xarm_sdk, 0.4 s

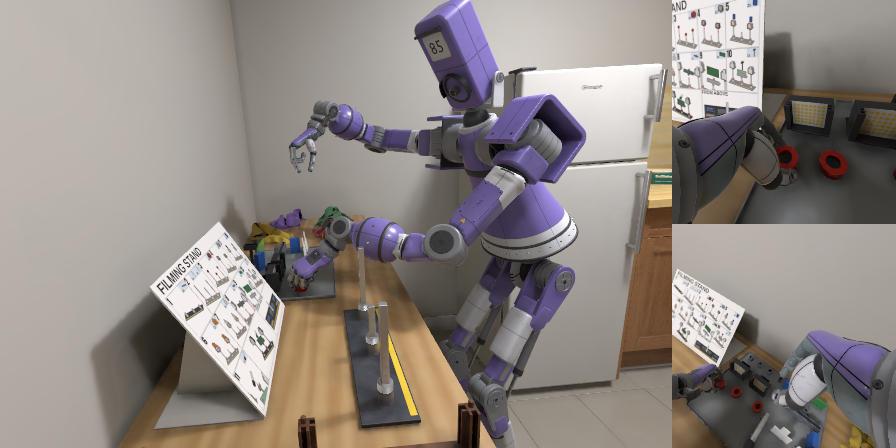R 527 -289 1162, 0 26 -97, 100 0 0, 11, tips 15 28 124, 15 65 125, 6 43 74, -10 41 65. L 602 -96 833, 17 -41 -90, -93 -37 0, 19, tips 15 -23 124, 16 -71 125, 6 -43 64, -10 -41 57. Base. Camera 737 929 1283, -24 -94 -25, -96 26 -6
right.set_servo_cartesian([527.4, -289.1, 1162.5, 179.8, -14.9, 89.9])
right.set_gripper_position(100)
right.move_thumb(15.0, 27.9, 124.0)
right.move_index(15.4, 65.1, 125.4)
right.move_middle(6.2, 43.4, 74.0)
right.move_ring(-9.9, 40.5, 65.5)
left.set_servo_cartesian([601.7, -96.3, 832.7, -179.8, -26.2, -68.1])
left.set_gripper_position(167)
left.move_thumb(14.6, -23.2, 123.9)
left.move_index(16.3, -70.8, 124.7)
left.move_middle(6.3, -43.3, 64.3)
left.move_ring(-9.8, -41.5, 56.6)
base.move(0.0, 0.0, 0.0)

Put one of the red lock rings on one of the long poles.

right.set_servo_cartesian([527.3, -289.1, 1162.1, 179.8, -14.9, 89.9])
right.set_gripper_position(101)
right.move_thumb(15.0, 27.8, 124.0)
right.move_index(15.5, 64.8, 125.2)
right.move_middle(6.1, 43.5, 74.1)
right.move_ring(-9.9, 40.5, 65.6)
left.set_servo_cartesian([601.8, -96.3, 854.2, -179.8, -26.2, -68.2])
left.set_gripper_position(35)
left.move_thumb(16.8, -46.4, 117.2)
left.move_index(18.4, -47.7, 117.8)
left.move_middle(6.3, -44.3, 62.6)
left.move_ring(-9.8, -41.5, 56.4)
base.move(0.0, 0.1, 0.0)
